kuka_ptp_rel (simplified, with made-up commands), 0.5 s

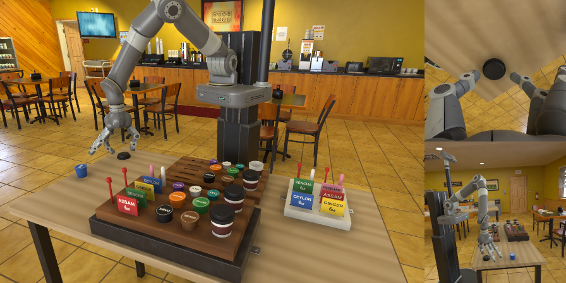R joints -9 53 -41 112 46 44 -57, 509 -207 46, 0 0 -100, 91 -41 0, 64, tips 0 -45 176, 30 125 157, 0 43 178, -30 122 159. Torso joints 847. Base. Camera 1004 790 478, -70 -62 -36, -67 74 1

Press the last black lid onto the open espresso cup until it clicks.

PTP_REL {A1 0.70, A2 0.70, A3 0.86, A4 -0.06, A5 0.85, A6 -0.66, A7 -0.50}
GRIP(55.1)
SET_thumb({thumb_x 0.0, thumb_y 4.9, thumb_z 0.0})
SET_middle({middle_x 0.0, middle_y -4.3, middle_z 0.0})
